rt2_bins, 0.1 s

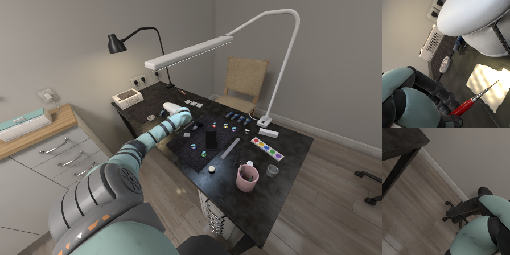R 447 -230 138, 0 0 -100, 100 0 0, 81, tips 13 -10 103, 18 89 104, 3 90 105. L 431 644 54, -22 27 -94, -8 -96 -26, 5, tips 13 -30 105, 21 -46 106, 5 -48 105. Base. Head 46 35. Camera 143 65 586, 46 59 -66, 71 -69 -12

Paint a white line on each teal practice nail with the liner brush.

0 128 128 128 128 128 128 0 128 128 128 128 128 128 128 128 128 129 130 129 132 134 117 255 128 128 128 128 128 128 128 128 128 128 128 128 128 128
